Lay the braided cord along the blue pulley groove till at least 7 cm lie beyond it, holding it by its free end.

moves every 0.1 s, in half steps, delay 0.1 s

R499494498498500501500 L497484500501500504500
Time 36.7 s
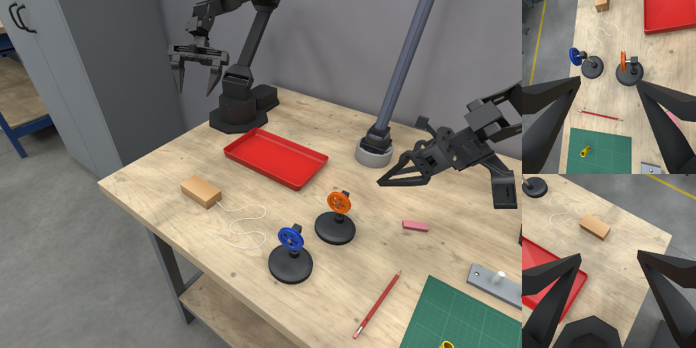C540 R455584430488576436401495513066 L552587349439578517562533571066

R500492484497494503500
R503492462494486502494
R506498431494474502500
R507508407496466501497
R509518393497458500500
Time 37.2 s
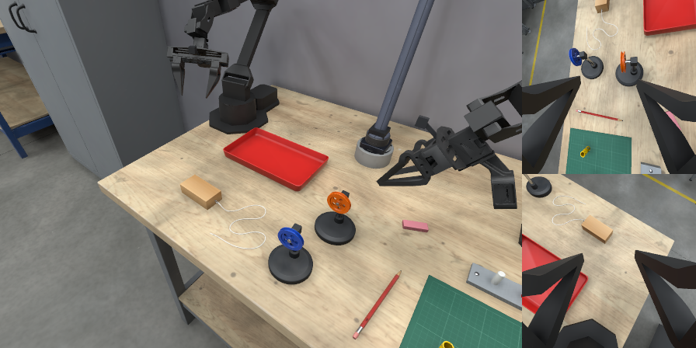C540 R455584427492575435400494506060 L552587349439577518562533571066

R512524385499456498496
R515528382499454498500
R518530382500454497496
R518532385500452497500
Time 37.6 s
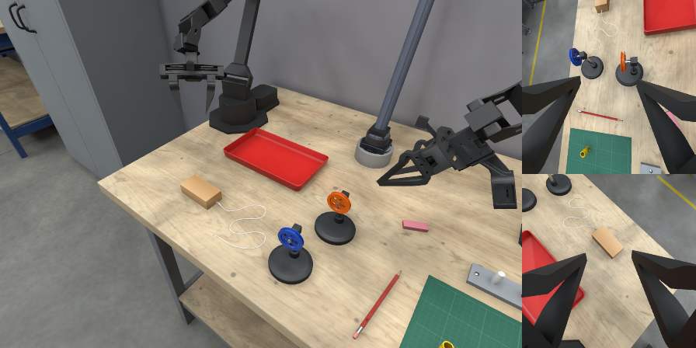C540 R458590409510576435402494479050 L552587349439577518562533571066

R517530384502452496497
R518530382502452496500
R520530381500452497496
R520530381500452497500
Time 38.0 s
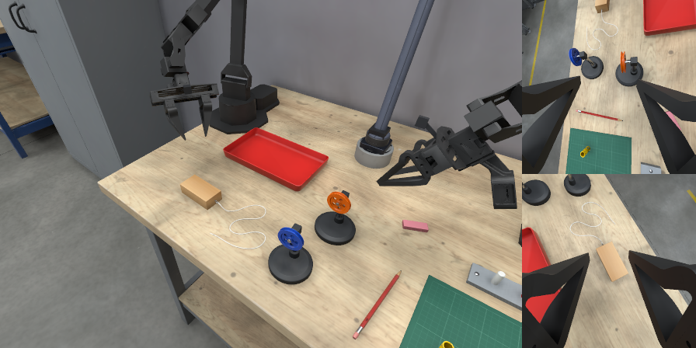C540 R460596392527577442411496454043 L552587349439577518562533571066

R520530381500452497496
R516530387500452497500
R517532394499452498497
R517536404499452498500
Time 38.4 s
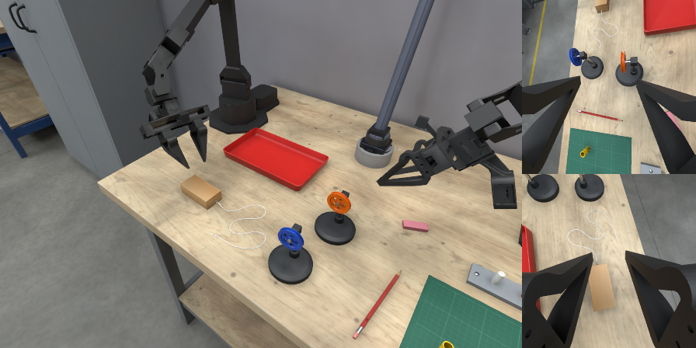C540 R462601377540577451424497435038 L552587349439577518562533571066

R521542411500452500500
R525556423499456498500
R529572438499458498497
R529576456499464498500
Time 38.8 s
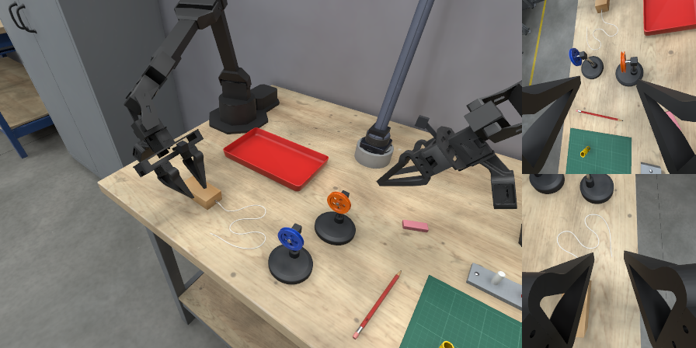C540 R466611362552577464446498416032 L552587349439577518562533571066

R526568469499470498500
R519546479499480498500
hold
R507502489
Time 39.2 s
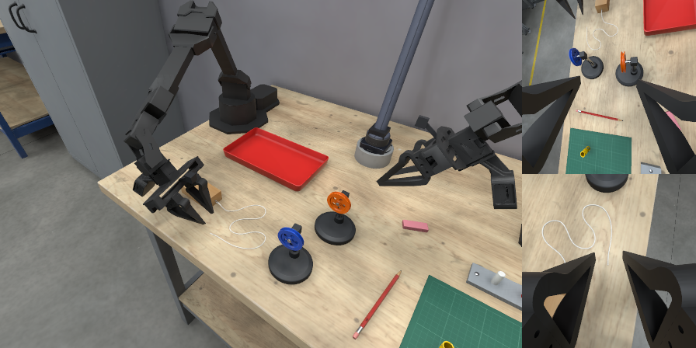C540 R469622358557577473458500409032 L552587349439577518562533571066

hold
hold
hold
R509506492496500498493
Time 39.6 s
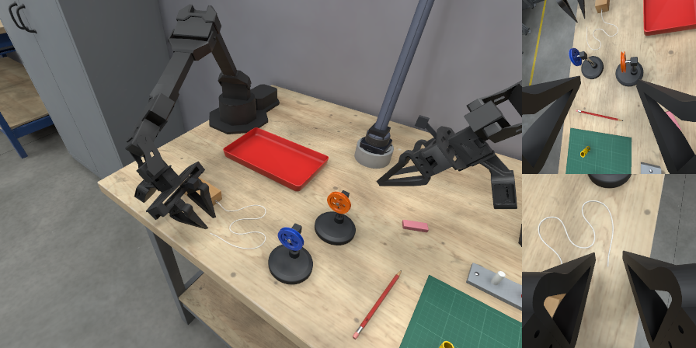C540 R469624358558577475460500408032 L552587349439577518562533571066

R517524492497502497488
R522538490499504496500
R524544491501504494500
R518540493
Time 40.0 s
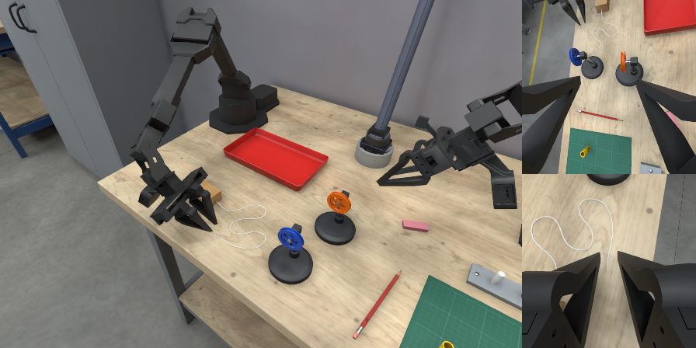C540 R472629357559576474459501409020 L552587349439577518562533571066

R512534496
R507530497499502498500
R506526498
R503516497
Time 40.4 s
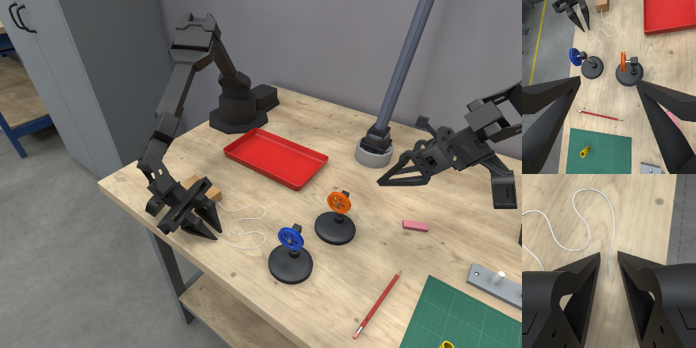C540 R473634357560576474458501409020 L552587349439577518562533571066

R504516499500500500479
hold
hold
hold
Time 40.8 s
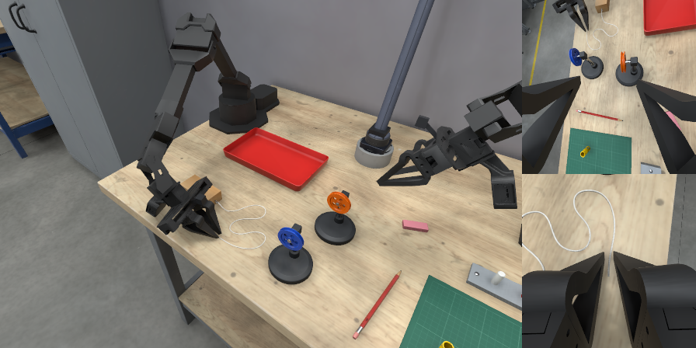C540 R473634357561575474458502409002 L552587349439577518562533571066

hold
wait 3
R507476497497502503500
R513436494494504502500
R518394488491506502500
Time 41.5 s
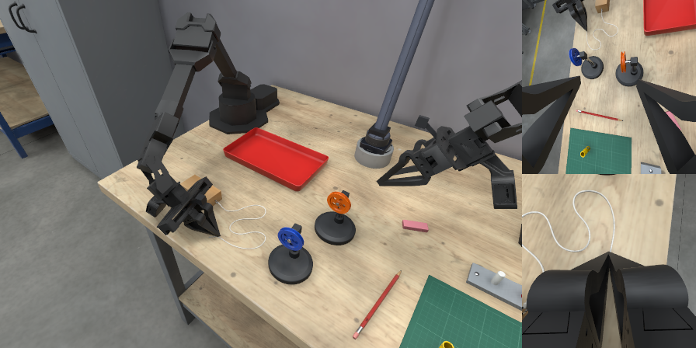C540 R473634357560575473458502409000 L552587349439577518562533571066

R525354480487506503500
R533328474486508501500
R543320470483510501500
R558326466482512499500
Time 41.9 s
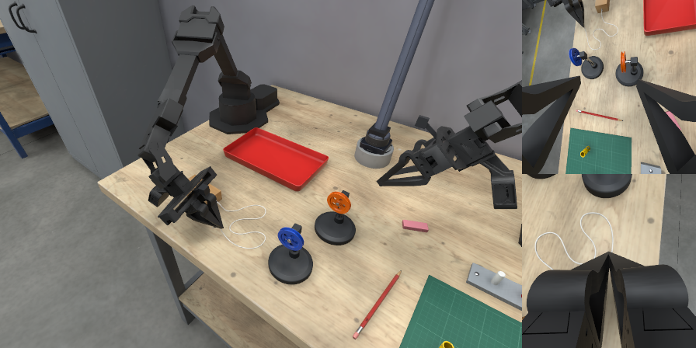C540 R477621355559575471453503412000 L552587349439577518562533571066

R571336463482514499500
R581354460482516497500
R584380458482516497500
R580436459486510498500
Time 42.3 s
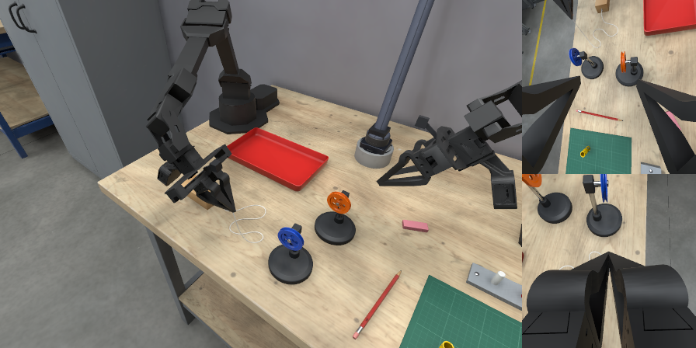C540 R485607352558574466447503415000 L552587349439577518562533571066

R568488460492506499500
R554512464
R543526468
R537516470
